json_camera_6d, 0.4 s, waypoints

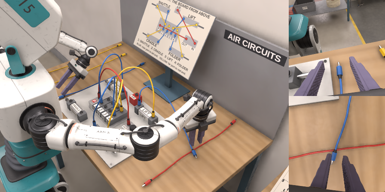R 218 193 1228, 4 70 71, 93 -29 23, 27. L -441 -35 1531, -64 77 6, -57 -52 63, 62. Base. Camera 1000, 0 -77 -64
{"right": {"position": [0.218, 0.193, 1.228], "rotation": [-0.362, -0.652, 0.666, 0.931, -0.285, 0.228], "gripper": 0.027}, "left": {"position": [-0.441, -0.035, 1.531], "rotation": [-0.514, -0.373, -0.772, -0.572, -0.522, 0.633], "gripper": 0.062}, "base": [0.000, 0.000, 0.000]}

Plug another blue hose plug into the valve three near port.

{"right": {"position": [0.217, 0.192, 1.227], "rotation": [-0.402, -0.253, 0.880, 0.889, -0.339, 0.309], "gripper": 0.027}, "left": {"position": [-0.441, -0.035, 1.531], "rotation": [-0.514, -0.373, -0.772, -0.572, -0.521, 0.633], "gripper": 0.062}, "base": [0.000, 0.000, 0.000]}
